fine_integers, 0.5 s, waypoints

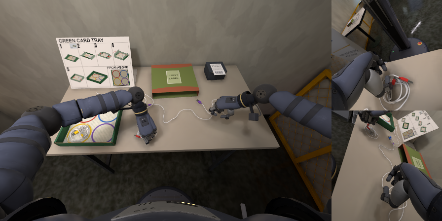R 491 -258 897, 0 0 -100, 40 92 0, 6, tips 17 32 106, 18 62 108, 6 44 75, -10 40 66, -21 39 59. L 411 100 835, 0 0 -100, 92 40 0, 6, tips 18 -32 106, 18 -62 108, 6 -44 74, -10 -40 66, -21 -39 60. Base. Head 0 54. Camera 124 0 1461, 58 0 -81, 0 -100 0
49138,-25838,89683,-6417,-30722,-49,620,1722,3191,10624,1812,6220,10799,627,4401,7451,-957,4024,6638,-2132,3918,5918,41095,9972,83466,-17176,-26265,13,598,1765,-3183,10596,1812,-6190,10806,609,-4372,7433,-968,-4005,6623,-2098,-3856,5965,0,0,0,2,9484

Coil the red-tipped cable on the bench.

49109,-25864,89708,-6419,-30730,-44,630,1805,3217,10629,1825,6208,10766,622,4355,7401,-958,4026,6593,-2138,3922,5869,40899,9892,83413,-2042,-31357,44,625,1768,-3163,10600,1807,-6185,10806,602,-4382,7453,-973,-3987,6651,-2069,-3860,5973,1,3,-3,6,9484
